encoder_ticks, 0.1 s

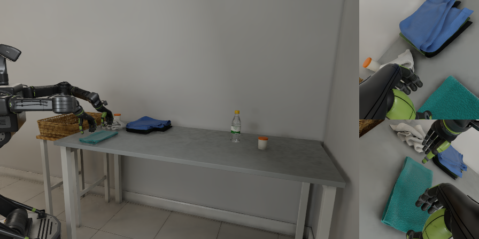R joints 93 26 -98 113 -122 60 -122, 448 23 877, 1 0 -100, 78 62 1, 47, tips 15 16 124, 21 78 125, 4 78 126, -13 78 122, -28 80 109. L joints 94 32 -101 87 57 -83 95, 597 190 878, -1 -1 -100, -82 -58 1, 48, tips 15 -15 124, 21 -78 125, 4 -78 125, -13 -78 122, -28 -80 109. Torso joints 343. Base. Camera 391 -1703 1314, 37 91 -21, 93 -37 2
3101,2349,931,3332,655,2728,666,47,15,16,124,21,78,125,4,78,126,-13,78,122,-28,80,109,3119,2408,902,3042,2699,1100,3132,48,15,-15,124,21,-78,125,4,-78,125,-13,-78,122,-28,-80,109,343,0,0,2048

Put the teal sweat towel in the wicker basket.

3095,2361,920,3308,683,2674,571,48,15,15,124,21,78,126,4,78,125,-12,78,122,-28,80,109,3111,2379,894,3010,2696,1083,3182,48,15,-15,125,21,-78,125,4,-78,125,-13,-78,122,-27,-80,110,341,0,0,2048
